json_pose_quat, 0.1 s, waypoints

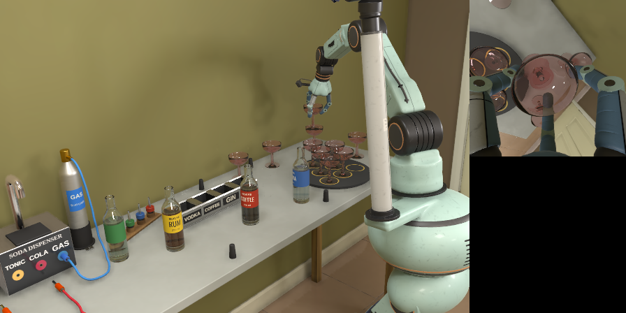R 623 -220 220, 31 -4 -95, 34 -93 15, 61, tips 0 -47 147, 38 21 147, -22 13 148. Base. Camera -843 1147 776, 79 -51 -35, -56 -83 -6
{"arm": {"position": [0.623, -0.220, 0.220], "rotation": [0.048, 0.970, 0.184, 0.149], "gripper": 0.061, "thumb": [0.000, -0.047, 0.147], "index": [0.038, 0.021, 0.147], "middle": [-0.022, 0.013, 0.148]}, "base": [0.000, 0.000, 0.000]}

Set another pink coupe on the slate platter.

{"arm": {"position": [0.536, -0.266, 0.228], "rotation": [0.047, 0.971, 0.185, 0.146], "gripper": 0.047, "thumb": [0.000, -0.042, 0.146], "index": [0.031, 0.014, 0.146], "middle": [-0.017, 0.009, 0.146]}}
